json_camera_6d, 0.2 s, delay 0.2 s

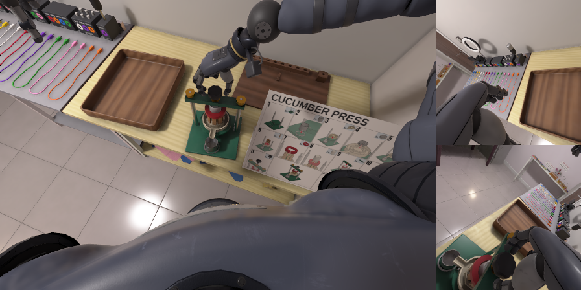R -9 -162 537, 0 40 92, -100 -7 4, 52, tips 15 13 125, 24 80 125, 6 80 125, -10 40 66, -21 39 60. L -367 -252 357, 0 40 92, 46 82 -36, 96, tips 15 12 123, 21 -106 124, 4 -106 125, -13 -107 122, -28 -104 102. Base. Head -12 66. Camera 654, 0 -41 -91
{"right": {"position": [-0.009, -0.162, 0.537], "rotation": [-0.083, 0.912, -0.401, -0.997, -0.075, 0.036], "gripper": 0.052, "thumb": [0.015, 0.013, 0.125], "index": [0.024, 0.080, 0.125], "middle": [0.006, 0.080, 0.125], "ring": [-0.010, 0.040, 0.066], "little": [-0.021, 0.039, 0.060]}, "left": {"position": [-0.367, -0.252, 0.357], "rotation": [0.890, -0.417, 0.183, 0.455, 0.816, -0.356], "gripper": 0.096, "thumb": [0.015, 0.012, 0.123], "index": [0.021, -0.106, 0.124], "middle": [0.004, -0.106, 0.125], "ring": [-0.013, -0.107, 0.122], "little": [-0.028, -0.104, 0.102]}, "base": [0.000, 0.000, 0.000], "head": [-0.210, 1.153]}

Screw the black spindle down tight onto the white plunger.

{"right": {"position": [-0.009, -0.160, 0.537], "rotation": [0.535, 0.774, -0.340, -0.845, 0.490, -0.213], "gripper": 0.052, "thumb": [0.016, 0.013, 0.125], "index": [0.024, 0.079, 0.125], "middle": [0.006, 0.080, 0.125], "ring": [-0.010, 0.040, 0.066], "little": [-0.021, 0.039, 0.060]}, "left": {"position": [-0.367, -0.252, 0.357], "rotation": [0.890, -0.417, 0.183, 0.455, 0.816, -0.356], "gripper": 0.096, "thumb": [0.015, 0.012, 0.123], "index": [0.021, -0.106, 0.124], "middle": [0.004, -0.106, 0.125], "ring": [-0.013, -0.107, 0.122], "little": [-0.028, -0.104, 0.102]}, "base": [0.000, 0.000, 0.000], "head": [-0.211, 1.153]}
